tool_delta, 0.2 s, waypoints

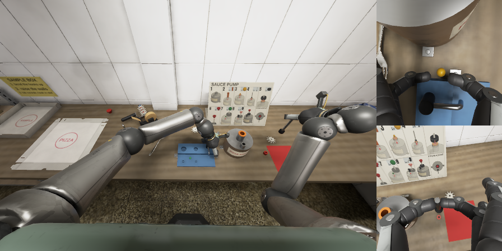R 483 412 403, 11 69 71, 99 -4 -11, 4, tips 0 -14 129, 23 78 145, 0 8 131, -23 78 145. L 171 665 390, 40 91 6, -2 7 -100, 25, tips 0 23 129, 23 -101 131, 0 -21 131, -23 -101 131. Base. Camera 1560, 0 76 65, 100 0 0

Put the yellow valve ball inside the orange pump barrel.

R500500500500500500496t500514491i500500500m500478484r500500500 L498500505t500500500i500498498m500500500r500498498 B500500500
